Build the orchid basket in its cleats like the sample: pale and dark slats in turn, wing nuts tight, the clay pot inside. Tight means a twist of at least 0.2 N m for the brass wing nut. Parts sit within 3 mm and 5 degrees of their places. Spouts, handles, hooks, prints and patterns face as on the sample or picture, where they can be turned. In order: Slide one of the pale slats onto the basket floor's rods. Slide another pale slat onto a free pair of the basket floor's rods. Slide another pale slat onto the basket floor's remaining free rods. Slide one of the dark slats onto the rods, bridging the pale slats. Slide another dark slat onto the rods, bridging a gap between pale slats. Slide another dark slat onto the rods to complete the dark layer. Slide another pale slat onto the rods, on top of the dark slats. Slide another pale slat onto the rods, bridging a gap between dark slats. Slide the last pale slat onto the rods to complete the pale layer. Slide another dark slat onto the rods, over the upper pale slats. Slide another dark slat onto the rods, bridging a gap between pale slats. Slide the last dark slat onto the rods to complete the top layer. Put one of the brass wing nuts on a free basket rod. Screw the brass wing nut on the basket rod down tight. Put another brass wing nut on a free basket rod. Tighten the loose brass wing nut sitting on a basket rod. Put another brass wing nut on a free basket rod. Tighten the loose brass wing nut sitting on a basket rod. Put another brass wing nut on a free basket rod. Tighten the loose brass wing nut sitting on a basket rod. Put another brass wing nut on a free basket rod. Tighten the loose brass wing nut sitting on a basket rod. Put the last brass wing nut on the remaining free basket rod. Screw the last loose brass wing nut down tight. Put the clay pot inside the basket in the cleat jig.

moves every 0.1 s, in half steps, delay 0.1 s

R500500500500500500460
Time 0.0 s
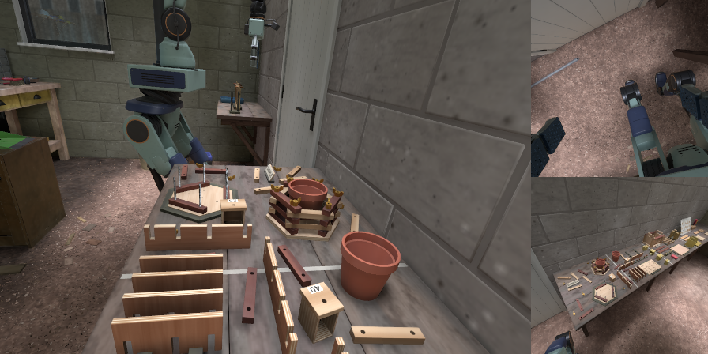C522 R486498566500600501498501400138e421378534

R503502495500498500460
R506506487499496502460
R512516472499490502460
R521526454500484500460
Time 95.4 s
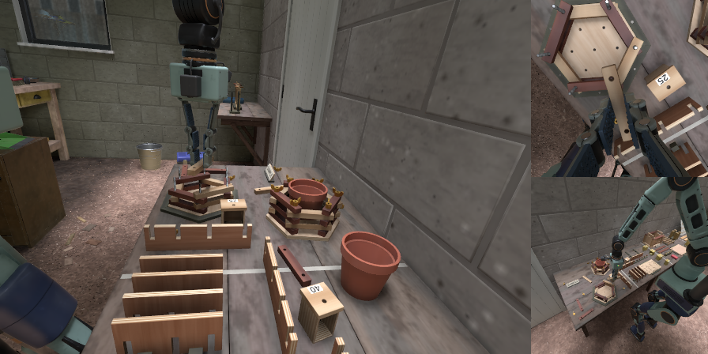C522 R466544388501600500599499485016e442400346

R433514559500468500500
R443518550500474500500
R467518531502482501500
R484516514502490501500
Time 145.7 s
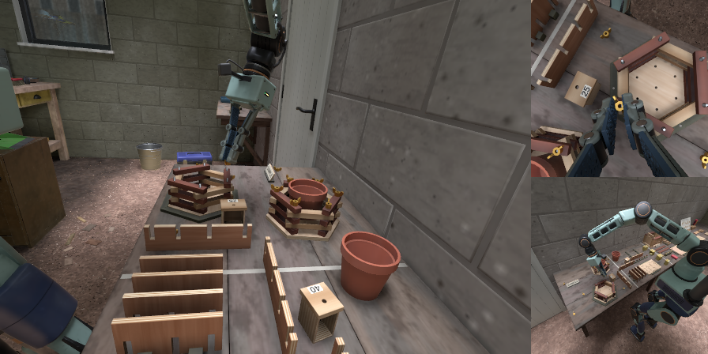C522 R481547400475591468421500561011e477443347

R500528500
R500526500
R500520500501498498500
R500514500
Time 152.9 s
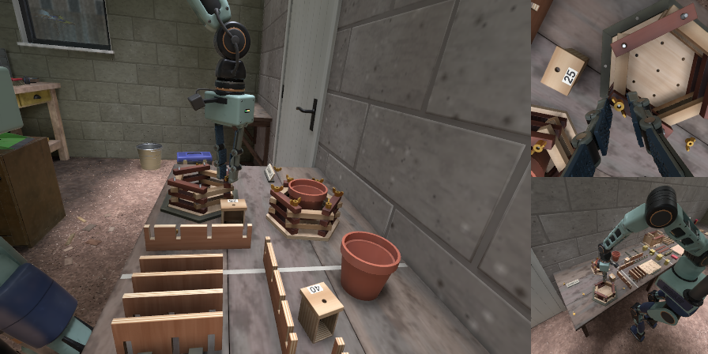C522 R481557400501600501412500548030e426421375

R500498500500404500500
R501500498500394500500
R500500500500392500500
R500500500500394500500
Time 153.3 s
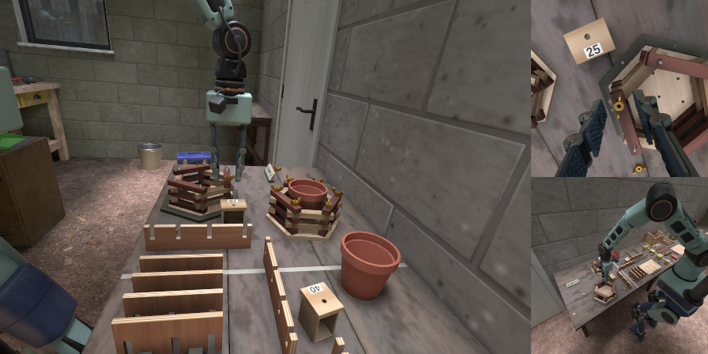C522 R480557400501600501402501478038e432418371

R500500500500396500500
R500498500500396500500
R500498500500394500500
R500500500500394500500
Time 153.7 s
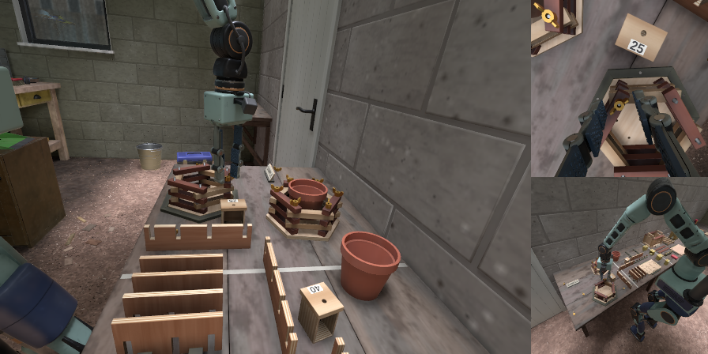C522 R480556399501600501446501416038e439416366

R500500500500394500500
R500498500500396500500
R500498500500394500500
R500500500500396500500
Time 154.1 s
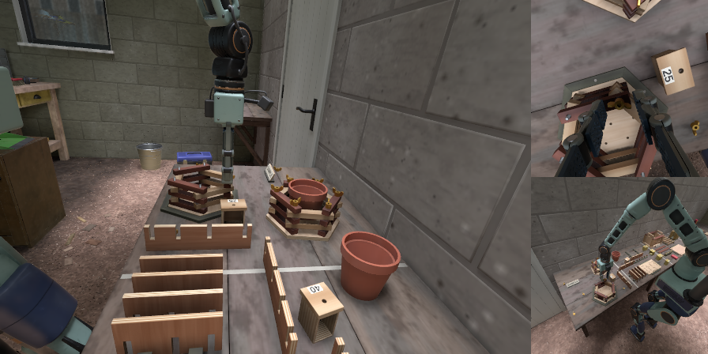C522 R480556399501600501522500402038e445415361

R500502500499394502500
R500502500499394502500
R500500500500396500500
R500498500500396500500
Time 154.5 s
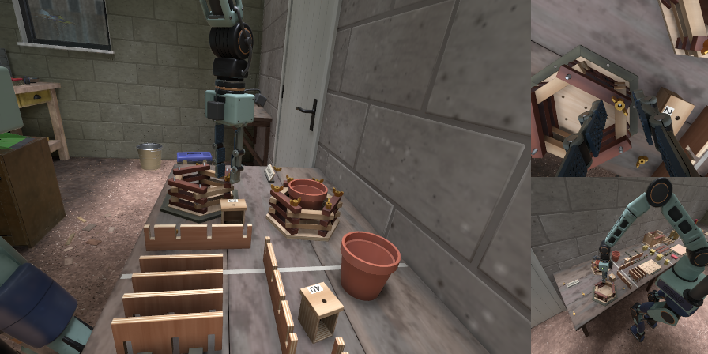C522 R480557399500600500585500447038e453415355

R500500500500394500500
R500502500500396500500
R500500500500396500500
R500500500500394500500
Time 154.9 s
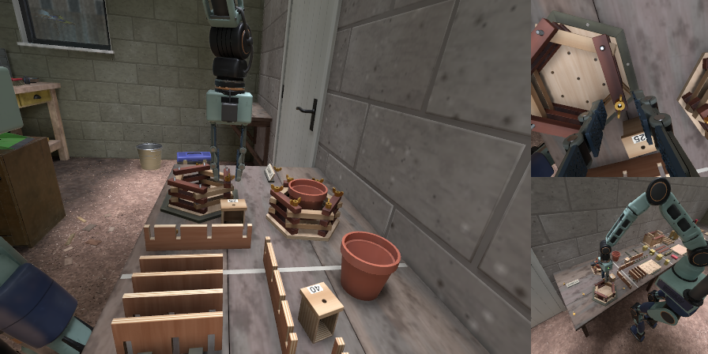C522 R480557399501600500594500533038e461417349

R500500500500396500500
R500500500500396500500
R499500497500396500500
R500500500500394500500
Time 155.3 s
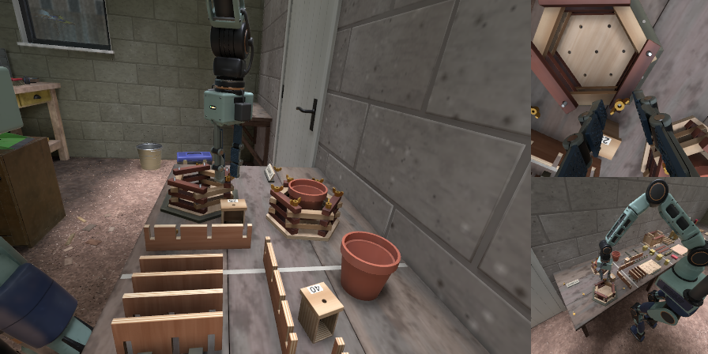C522 R480557399500600500543500590038e467420343

R500500500500394500500
R500502500500396500500
R500500500500394500500
R500500500500396500500
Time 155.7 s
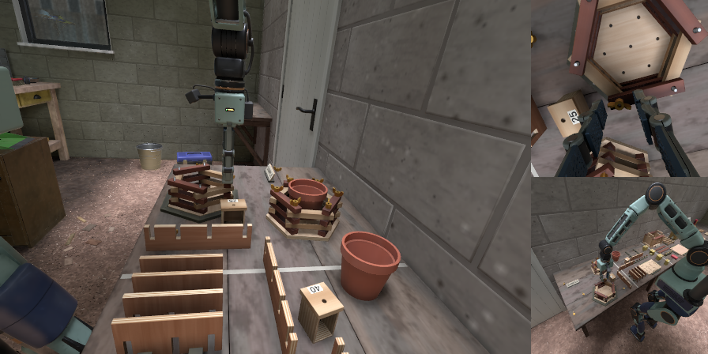C522 R480557399500600500475500597038e472423338

R500500500500400500469
R500502500500424500500
R500500500500456500500
R500500500500478500500
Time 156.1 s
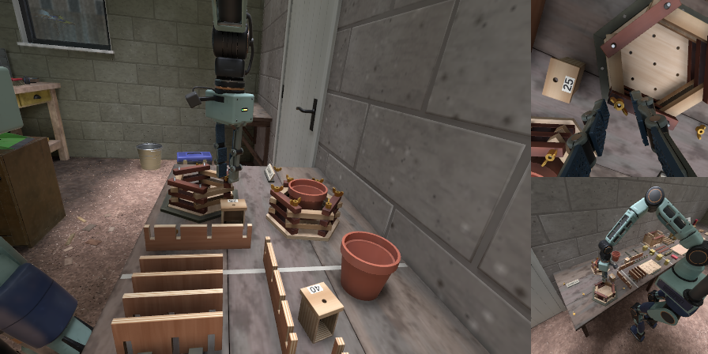C522 R480557399500600500423500563026e477427334

hold
hold
hold
hold
R500500500500524500500
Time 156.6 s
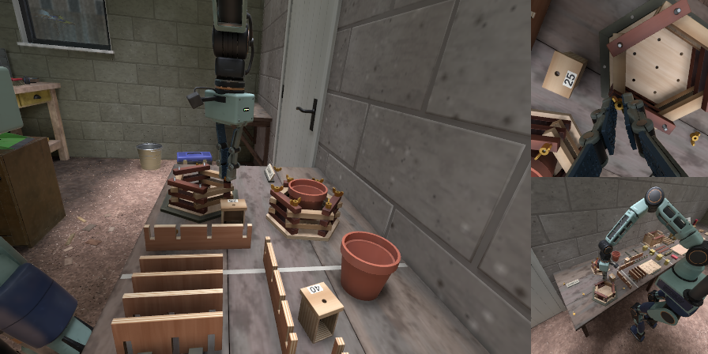C522 R480557399500600500419500559011e477427333

R500500500500550500500
R500500500500576500500
R500500500500594500500
R500500500500604500500
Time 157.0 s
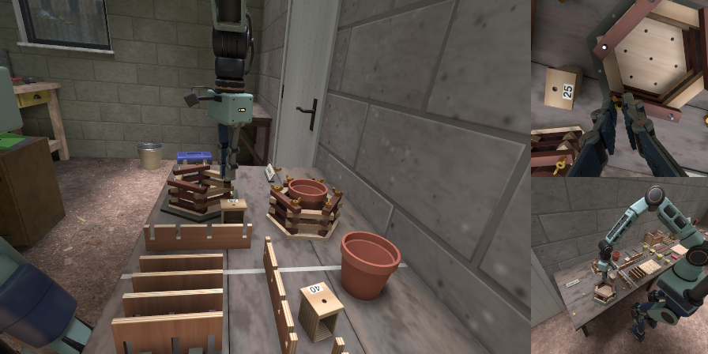C522 R480557399500600500443500582011e475425335

R500500500500606500500
R500500500500606500500
R500500500500606500500
R500500500502604501500
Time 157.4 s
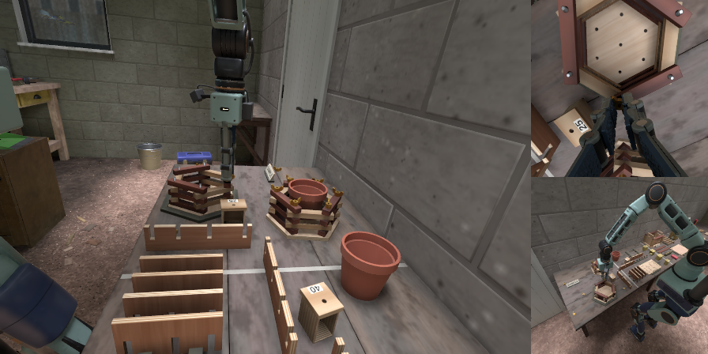C522 R480557399500600500518500598011e469421341

R500500500502604501500
R500500500500606500500
R500500500500606500500
R500500500500604500500
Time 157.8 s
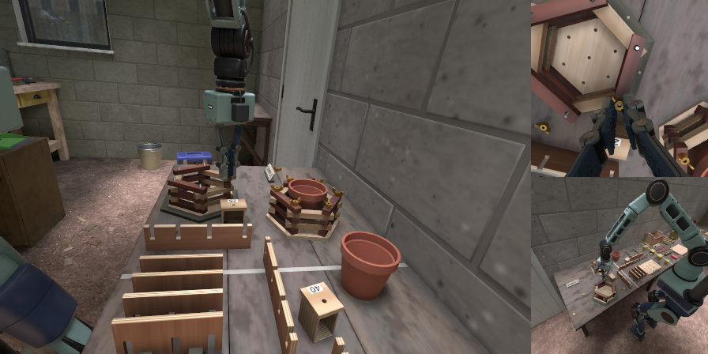C522 R480557399500600500582500557011e463418346

R500500500500606500500
R500500500500606500500
R500500500500604500500
R500500500500604500500
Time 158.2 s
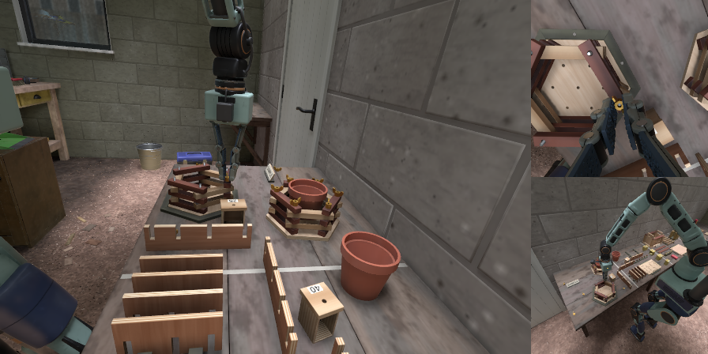C522 R481557399500600501598500481011e457416352

R500500500500604500500
R500500500500606500500
R500500500499604502500
R500500500499604502500
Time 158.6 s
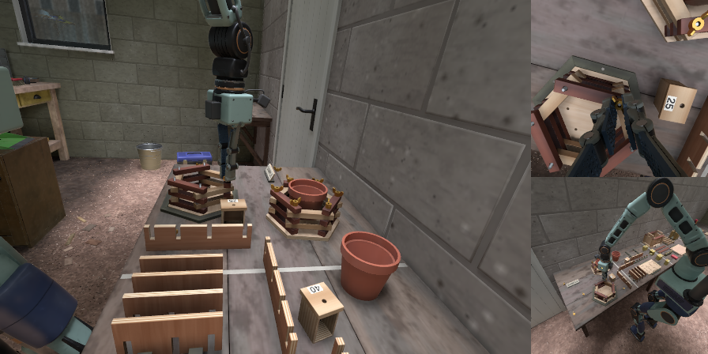C522 R481556399501600501547500412011e448415359

R500500500500604500500
R498500499500604500500
R498500499500604500500
R500500500500604500500
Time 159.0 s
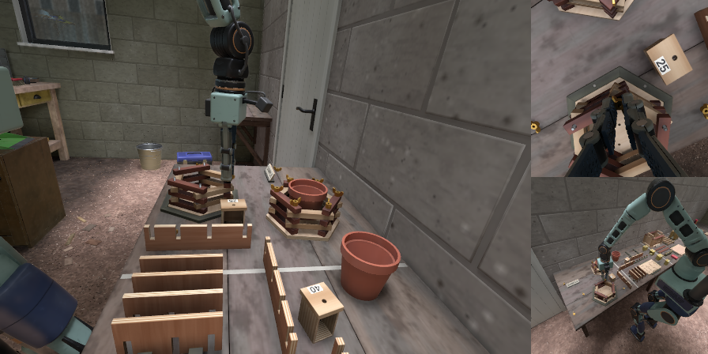C522 R481556399500600501471501404011e442415364

R500500500500604500500
R500500500500604500500
R500500500500604500500
R500500500500606500500
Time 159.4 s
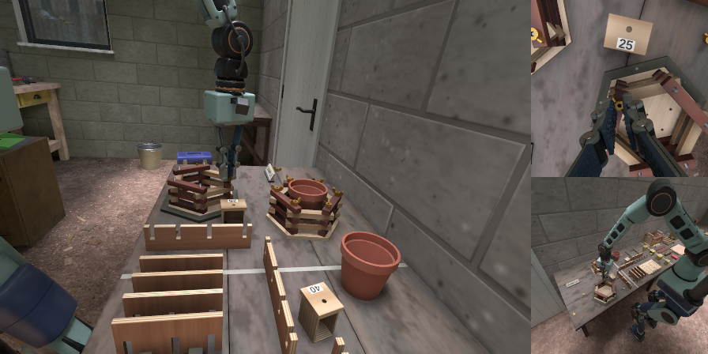C522 R481556399500600501417501444011e437417368

R500500500500606500500
R500500500500604500500
R500500500500598500500
R500500500500574500500
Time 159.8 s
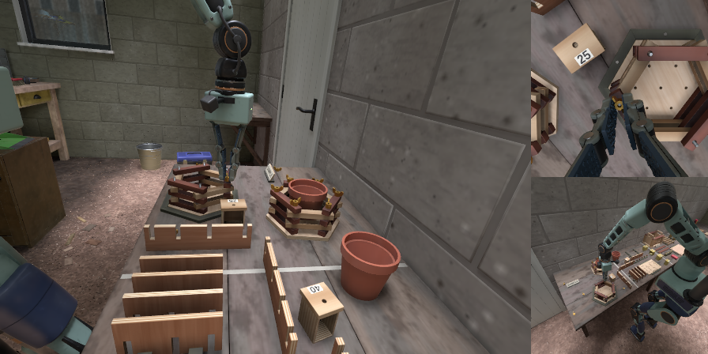C522 R481556400501600501402500519011e430419373

R500500500500542500527
R500500500500498500500
R500500500498458499500
R500500500498426499500
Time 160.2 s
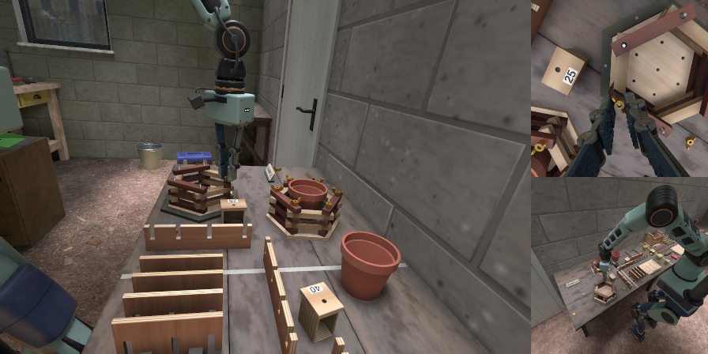C522 R480556400501600501413500549020e427421375

R500500500500404500500
R500500500499396502500
R500500500500394500500
R500500500500394500500
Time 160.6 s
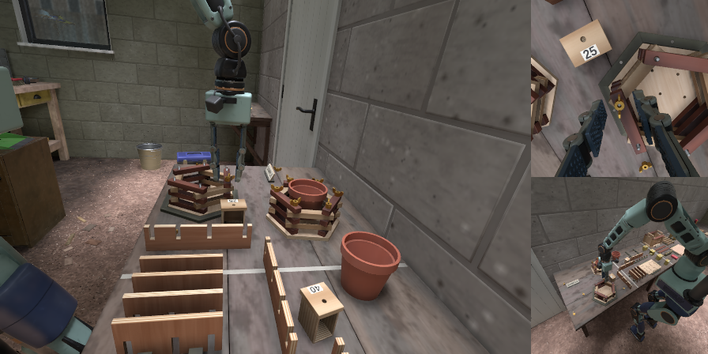C522 R481556400501600501401501486038e432418371

R501498498500396500500
R500498500500394500500
R500500500500394500500e527494479
R500500500499396502500
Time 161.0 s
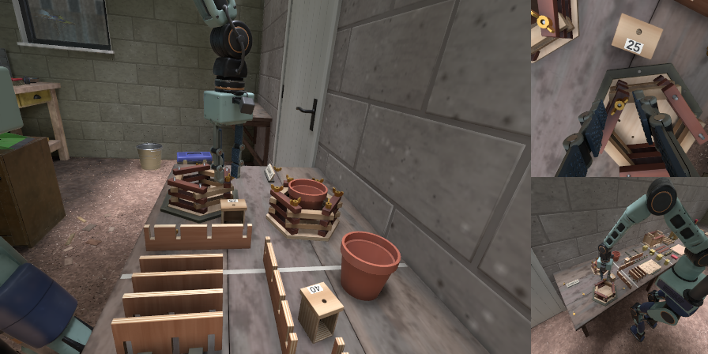C522 R480556399501600501440501420038e439416366

R500500500499394502500
R500500500500394500500
R500500500500396500500
R500500500500396500500
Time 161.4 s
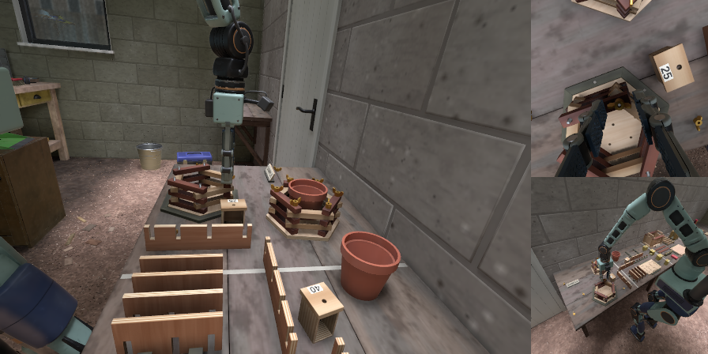C522 R481556399501600500516500401038e445415361

R500500500500394500500
R500500500500394500500
R500500500500396500500
R500500500500396500500
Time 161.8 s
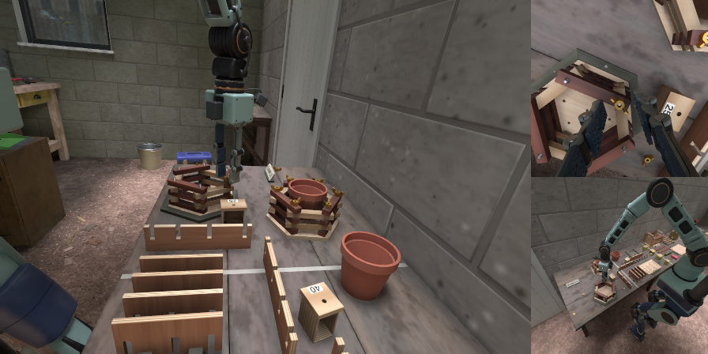C522 R480556399501600500581499441038e452415356

R500500500499396502500
R500500500499396502500
R500500500500396500500
R498500499500394500500
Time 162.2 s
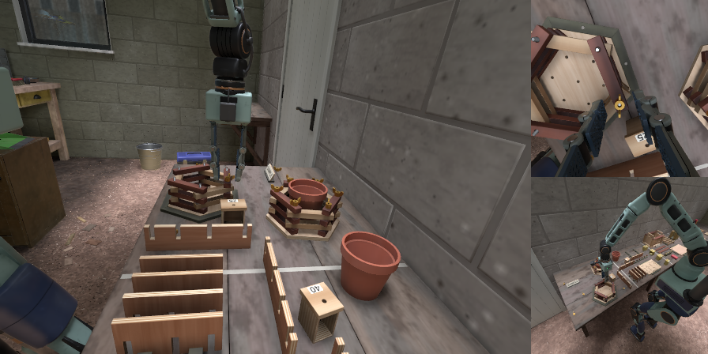C522 R480556399500600500599500515038e459416350

R498500499500392500500
R502500501500396500500
R501500498500394500500
R500500500500396500500
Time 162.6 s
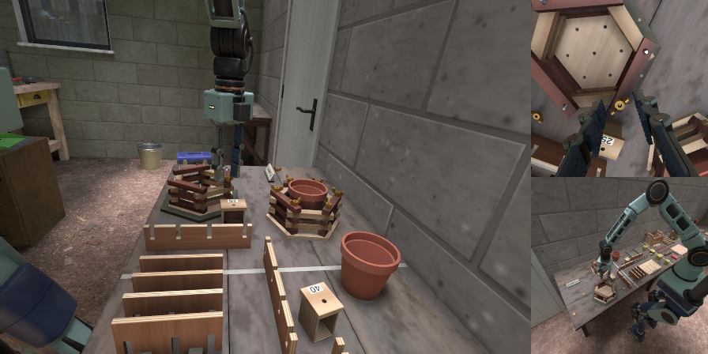C522 R480557399500600500558500582038e465419344

R500500500500396500500
R500502500500394500500
R500502500500394500500
R500500500500394500500
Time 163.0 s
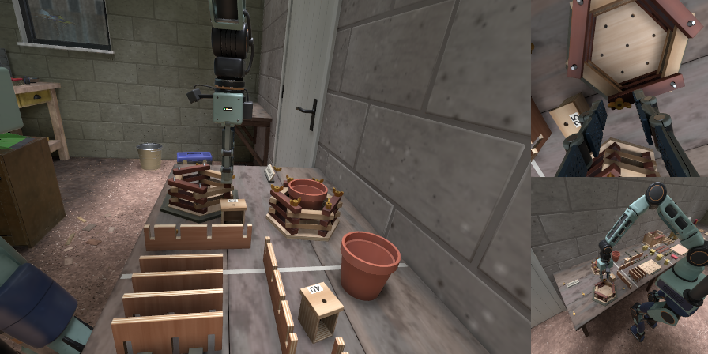C522 R480557399500600500483500599038e471422339

R500500500500400500469
R500500500500426500500
R500500500500454500500
R500500500500480500500
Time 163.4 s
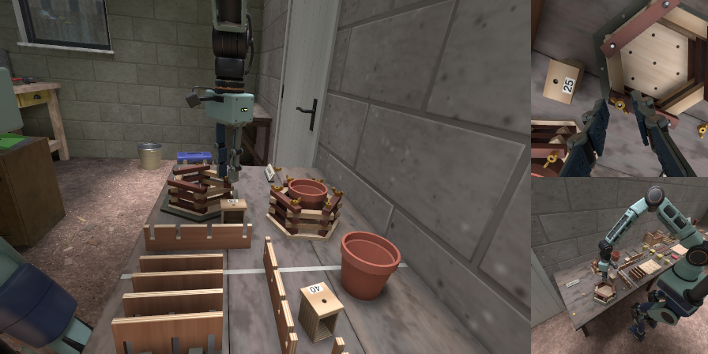C522 R480557399500600500423500564026e476427334

hold
hold
R500500500500524500500
R500500500500550500500
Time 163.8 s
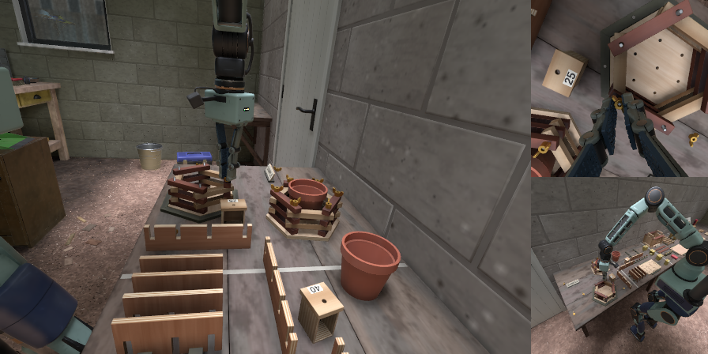C522 R480557399500600500418500557011e477427333

R500500500500576500500
R500500500500598500500
R500500500502606501500
R500500500500608500500
